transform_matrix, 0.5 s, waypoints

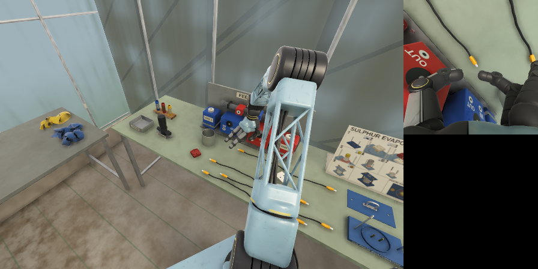R 648 -404 955, 0 3 -100, 5 100 3, 29, tips 0 -27 158, 30 125 156, 0 25 160, -30 125 157. Base. Head -23 41. Camera 18 170 1704, 70 -30 -65, -39 -92 0
matrix: -0.999 0.046 0.000 0.648 0.046 0.999 0.025 -0.404 0.001 0.025 -1.000 0.955; gripper: 0.029; thumb: 0.000 -0.027 0.158; index: 0.030 0.125 0.156; middle: 0.000 0.025 0.160; ring: -0.030 0.125 0.157
base: 0.000 0.000 0.000
head: -0.403 0.713

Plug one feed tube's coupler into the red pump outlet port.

matrix: -1.000 0.020 0.004 0.637 0.020 1.000 0.024 -0.408 -0.004 0.024 -1.000 0.851; ring: -0.030 0.125 0.156
